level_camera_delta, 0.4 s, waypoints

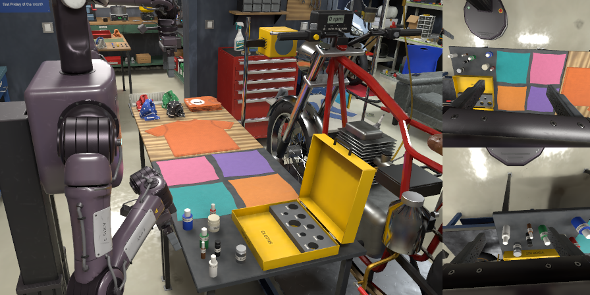R -132 739 961, 32 94 12, -35 0 94, 110. L -180 342 1386, 0 100 0, -27 0 96, 110. Base. Camera 897, 1 42 91, 100 -2 0

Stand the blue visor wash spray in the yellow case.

R500500500500500500500 L500500500500500500500 B530578520
